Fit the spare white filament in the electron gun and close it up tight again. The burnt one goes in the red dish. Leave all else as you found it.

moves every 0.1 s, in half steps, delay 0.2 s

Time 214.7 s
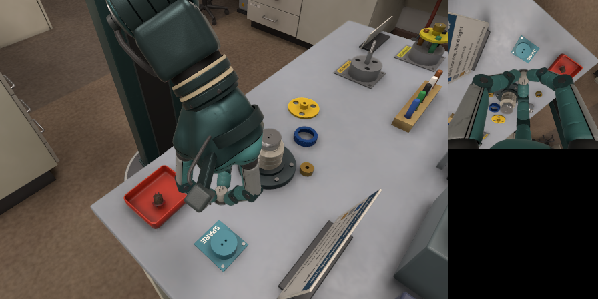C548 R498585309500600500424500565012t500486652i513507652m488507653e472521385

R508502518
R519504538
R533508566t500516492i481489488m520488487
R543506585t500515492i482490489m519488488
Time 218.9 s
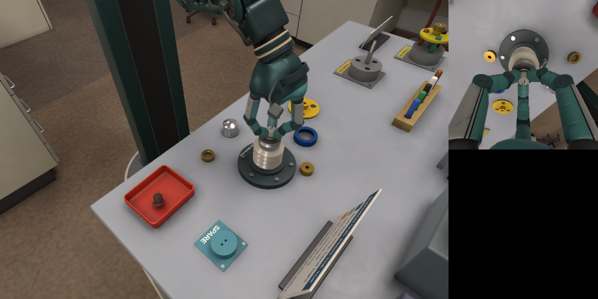C548 R522602355501600500424500565011t500487652i512507651m488507653e476553423

R500514500i465480469
R500518500502500501500
R500522500
R500526500
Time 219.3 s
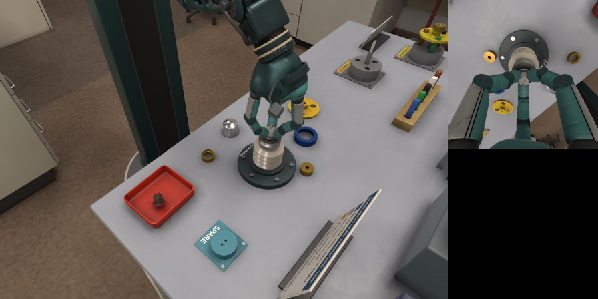C548 R522602355500600499424501565011t500487652i512507651m488507652e476553424

R500528500
R500532500
R500536500
R500538500
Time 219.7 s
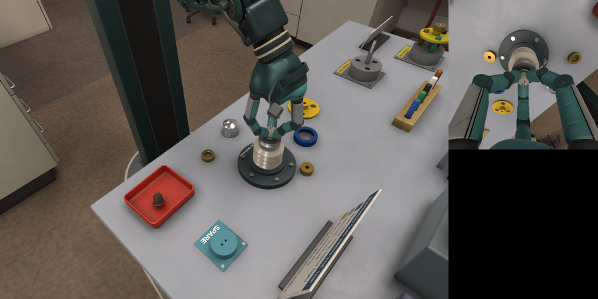C548 R522603355501600499424501565010t500487651i512507650m488507652e476553423

R500536500
hold
hold
R500520500t500517490i479488486m523486484
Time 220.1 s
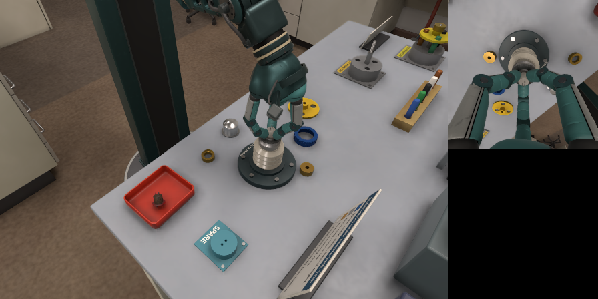C548 R522603355501600499424501565010t500487651i512507650m488507652e476553423

R500508500t500502499i497499499m503498499
R500506500t500499500i501500500m499500500
Rt500499500m499501500
R497502501t500498500i501501500m498501500
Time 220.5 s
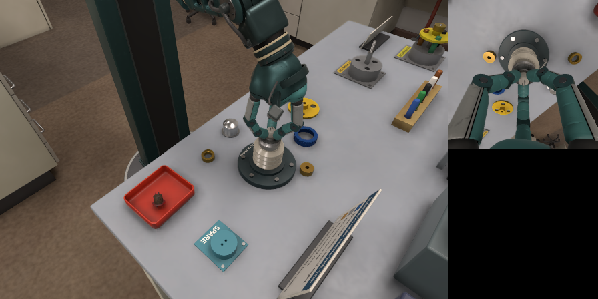C548 R522603355500600500424500565012t500486652i513507651m488507653e476553423

R497498501t500498500i501501500m498501500
R498496499t500498500m498501500
R501494498t500499499
Ri499500500
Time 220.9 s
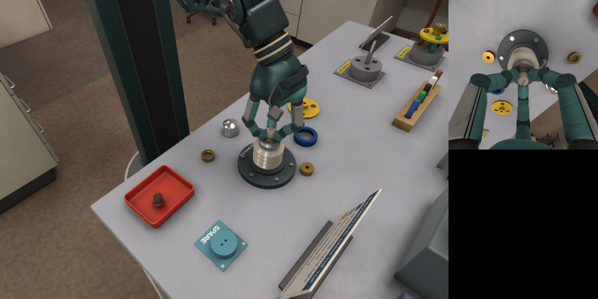C548 R522603355500600500424500565017t500483652i515509651m485508653e476553423

Rt500499500m498501500
Rt500498501i501500501
Ri502501501
Rt500501501i500500502m503498500
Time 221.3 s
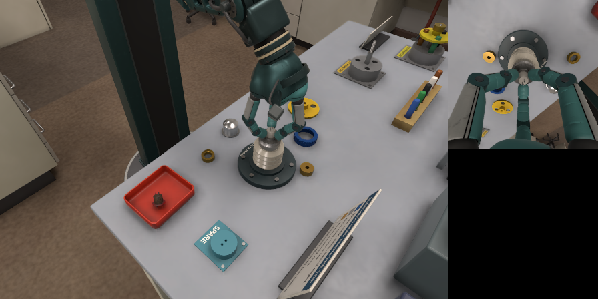C548 R522603355500600500424500565019t500482651i515508651m484509653e476553423

R500502500t500504501i497498501m505497500
R499504502t500505500
Rt500506500i495497500m505497500
Rt500502499i498499499m502499499
